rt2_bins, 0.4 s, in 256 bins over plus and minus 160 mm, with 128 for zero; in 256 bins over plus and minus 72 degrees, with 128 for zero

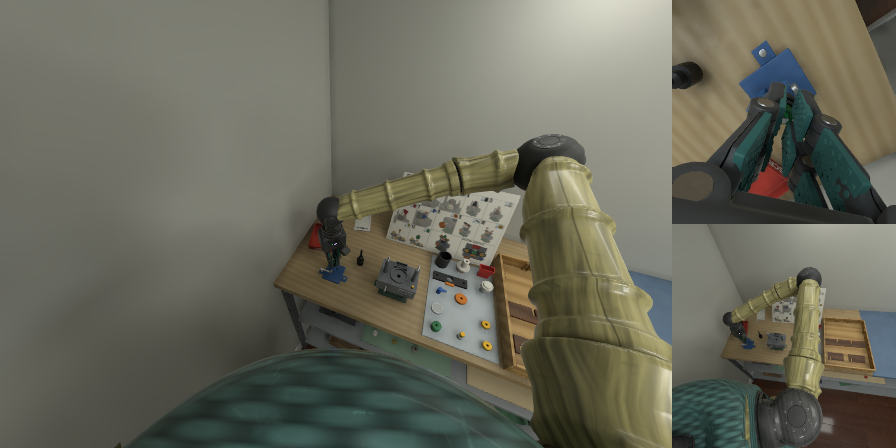R 600 39 992, 0 0 -100, -34 94 0, 9. Base. Head 3 46. Camera 131 3 1658, 69 3 -72, 5 -100 0

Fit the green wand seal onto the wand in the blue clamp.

0 128 128 128 128 128 128 191 128 128 128 128 128
